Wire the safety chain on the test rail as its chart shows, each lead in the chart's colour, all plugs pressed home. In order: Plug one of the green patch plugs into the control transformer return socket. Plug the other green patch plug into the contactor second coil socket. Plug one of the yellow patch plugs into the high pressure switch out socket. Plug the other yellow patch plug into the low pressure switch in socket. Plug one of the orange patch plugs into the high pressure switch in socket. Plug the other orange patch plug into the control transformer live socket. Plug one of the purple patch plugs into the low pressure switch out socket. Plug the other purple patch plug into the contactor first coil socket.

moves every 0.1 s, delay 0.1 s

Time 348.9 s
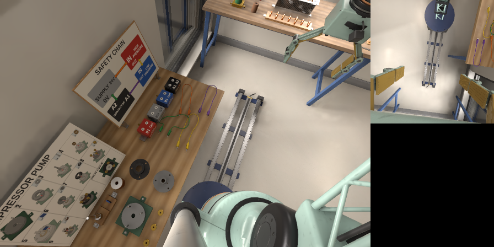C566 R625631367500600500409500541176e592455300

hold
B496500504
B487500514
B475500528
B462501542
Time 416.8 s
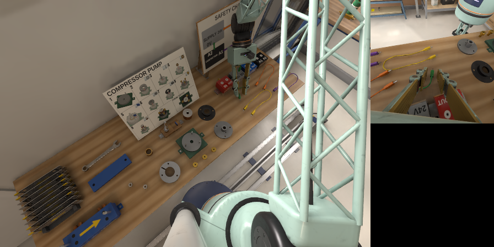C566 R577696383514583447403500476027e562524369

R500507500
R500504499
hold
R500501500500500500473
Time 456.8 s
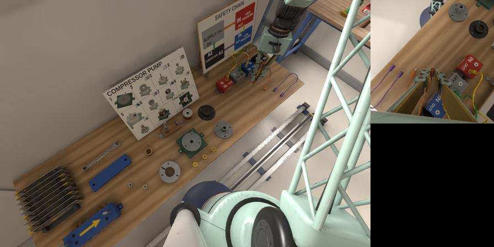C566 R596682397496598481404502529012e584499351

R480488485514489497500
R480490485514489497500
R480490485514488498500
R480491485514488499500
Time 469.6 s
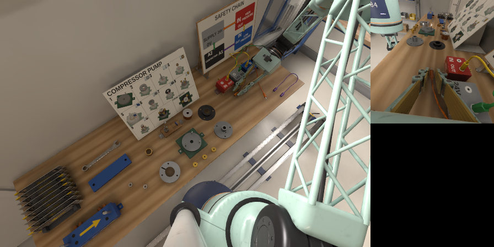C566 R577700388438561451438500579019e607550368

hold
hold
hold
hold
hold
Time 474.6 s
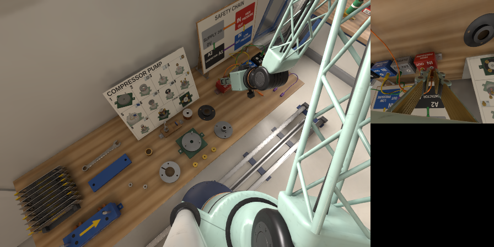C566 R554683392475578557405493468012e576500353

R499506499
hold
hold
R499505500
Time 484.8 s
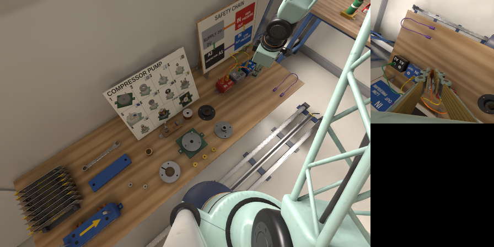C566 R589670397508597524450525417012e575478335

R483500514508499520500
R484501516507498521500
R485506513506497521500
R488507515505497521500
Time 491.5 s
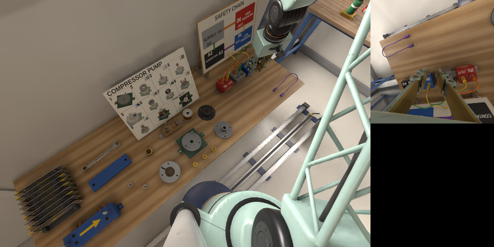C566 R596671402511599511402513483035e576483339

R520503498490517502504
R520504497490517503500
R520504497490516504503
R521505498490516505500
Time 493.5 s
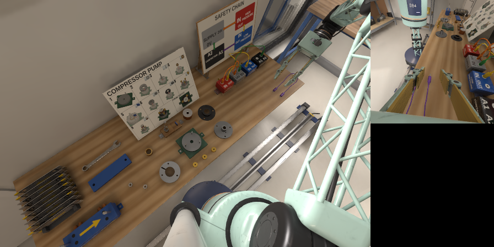C566 R636687397446567448431500572054e633561358

R501513499
R500508500
R500504500
hold
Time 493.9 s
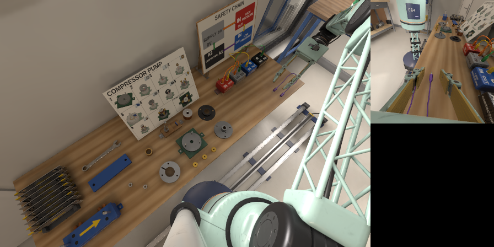C566 R637693396442561446432500573054e636573359

hold
hold
R500508500500501500473
R500516499
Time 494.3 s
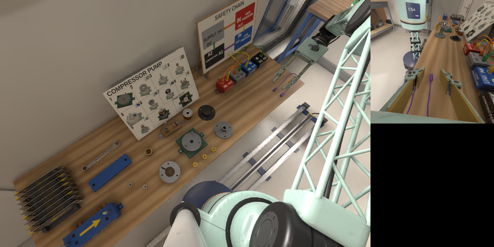C566 R637693396442562446432500573054e636573359

R500518499
R500513500
R500508500
R500504500
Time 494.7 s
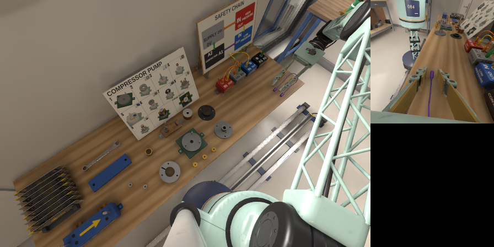C566 R637700396442561447432500574030e636579359

hold
R500501500500500499473
hold
hold
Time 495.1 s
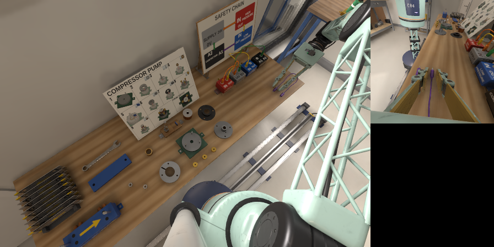C566 R637700396442562447432500574027e636579360

hold
hold
hold
hold
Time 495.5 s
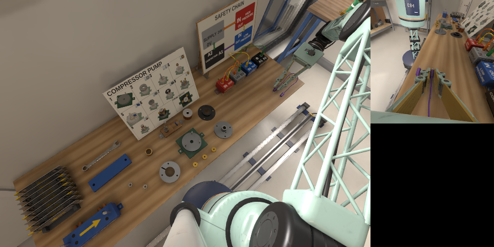C566 R637701396442562447432500574012e636579359

hold
R498489501502499499500
R496478502504498497500
R494474504508497493500
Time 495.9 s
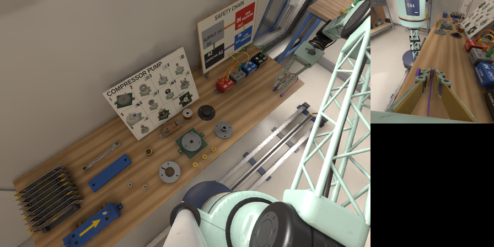C566 R636696396443564448432499573012e635572359

R492478505510495490500
R490481506512493488500
R488481508514492487500
R487481509515491487500
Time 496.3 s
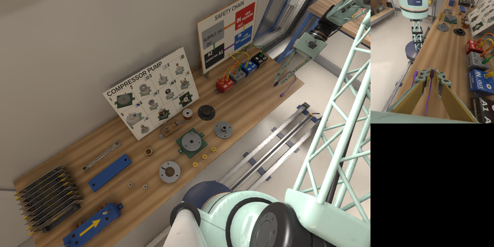C566 R632688399458579455426498567012e626544358

R486482509514491487500
R485484510514490488500
R484485510514489489500
R484485510514489489500
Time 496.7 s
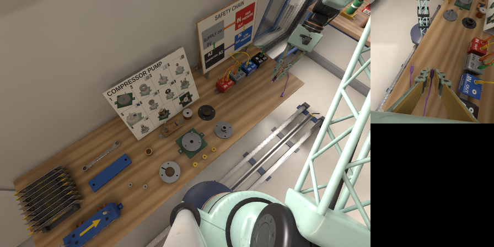C566 R626682403478592469416499555012e611519354

R483486511513489490500
R483488511513488490500
R483490511513488491500
R483490511513488491500
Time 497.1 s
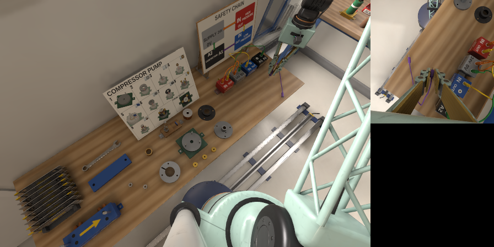C566 R619677407496599485408502540012e597502349

R483490512513487492500
R483492512513487493500
R484494512513487493500
R484495512514486494500
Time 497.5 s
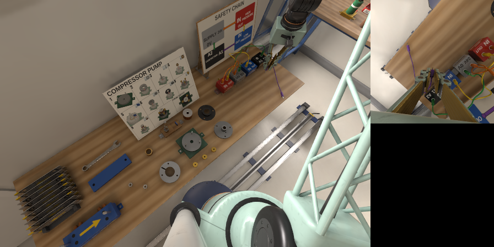C566 R612674412508600505403507522012e587492345

R484495513514486495500
R485496513514486497500
R487498514514486498500
R489500513514486499500
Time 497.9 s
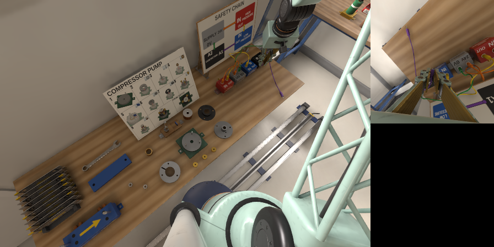C566 R606672417511596524401510506012e583487342

R489501513514486501500
R490504512514486503500
R491507510514486505500
R495508510514486508500
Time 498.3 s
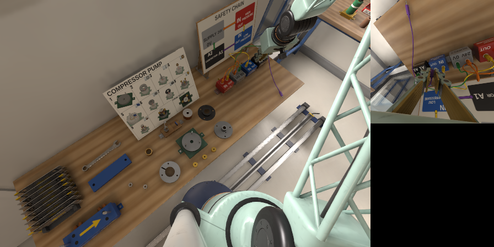C566 R601673424502589546402510485012e587488342

R499508509514486510500
R500510508511488510500
R500513508508491508500
R501514508504495505500
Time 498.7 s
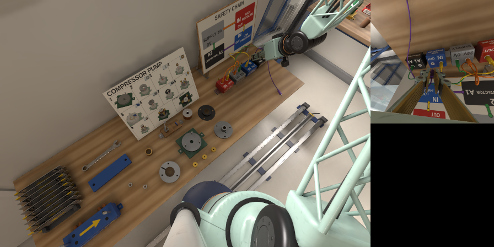C566 R599676427485581557404503471012e597494343

R502511505
R503507501
R502504499
R501502500
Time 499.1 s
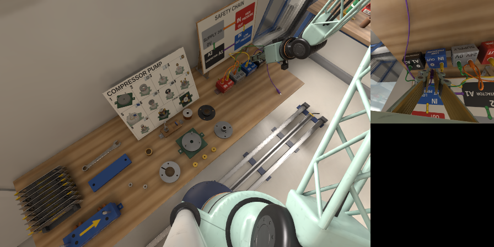C566 R600680429480579558405500468012e603501346

hold
hold
hold
hold
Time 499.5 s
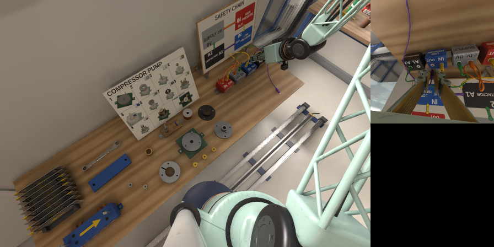C566 R600680429481579558405500468012e603501346

R501503500
R501505500
R501506500
R501505500
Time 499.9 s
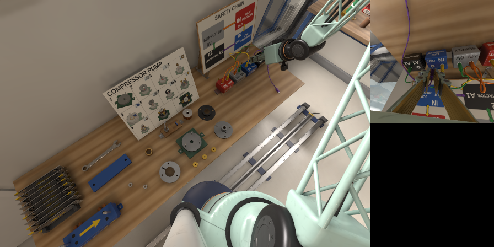C566 R600681429481579558405500468012e603502346

R500505500
R500505500
R500505500
R500505500
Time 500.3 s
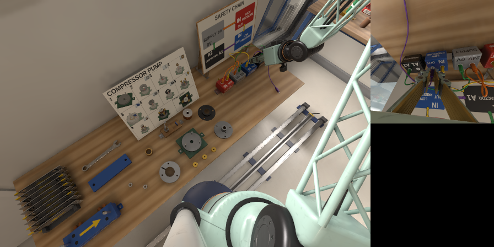C566 R600683429481579558405500468012e604504348

hold
hold
hold
R500504500
R500507500
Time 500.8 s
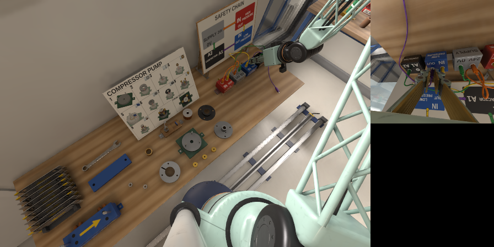C566 R600684429481579559405501468012e604504348

R500511500
R500513501
R500515501499500500500
R499514501
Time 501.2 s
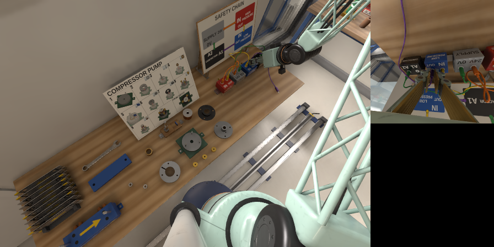C566 R600686429480578560405501468012e606507350

R499514501
hold
hold
R499508501
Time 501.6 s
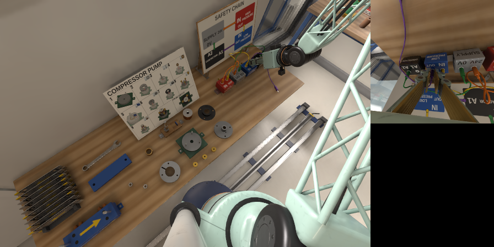C566 R601686429480577561405501468012e606508350

R499503500
R499500500
R499498500
hold
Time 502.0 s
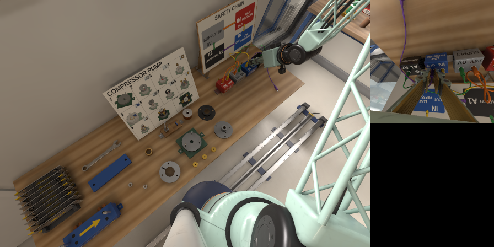C566 R600686429480579559405500468012e604506349

hold
hold
R500498499501500500510
hold
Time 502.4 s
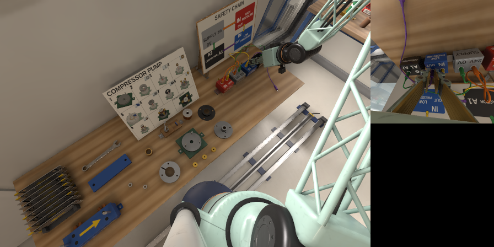C566 R600686429481579559405501469012e604506349

hold
hold
hold
hold
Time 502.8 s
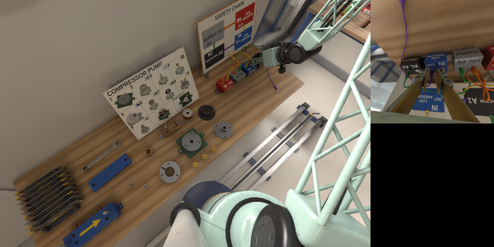C566 R600686429481579559405500468022e604506349

R502491494
R504482489499501499500
R504476486495503494500
R502479489491504489500
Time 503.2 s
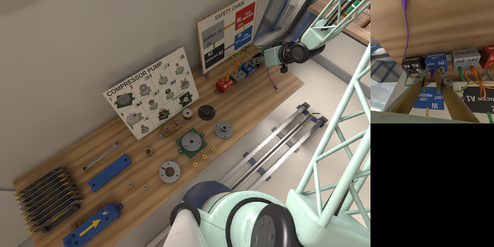C566 R601682426481579559405501469022e604502346

R501482491488505487500
R503484491486506487500
R505487491484506487500
R506490492483506488500
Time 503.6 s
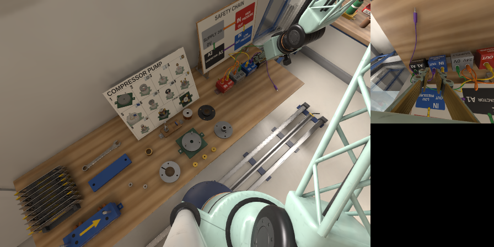C566 R603673421500589545404513475022e588488341

R508491493485506491500
R508494494486506494500
R510495495487505495507
R512497493485505495500
